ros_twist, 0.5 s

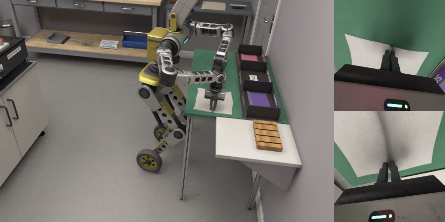R 387 -308 14, 0 0 -100, 99 16 0, 10. L 355 -110 14, 0 0 -100, 99 16 0, 3. Base. Camera 590 -1752 1002, -26 77 -58, 94 34 4

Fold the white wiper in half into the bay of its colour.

right_twist: {linear: {x: -0.001, y: 0.000, z: 0.069}, angular: {x: 0.00, y: 0.00, z: 0.00}}
right_gripper: {position: 0.000}
left_twist: {linear: {x: 0.000, y: -0.001, z: 0.070}, angular: {x: 0.00, y: 0.00, z: 0.00}}
left_gripper: {position: 0.005}
cmd_vel: {linear: {x: 0.000, y: 0.000}, angular: {z: 0.000}}
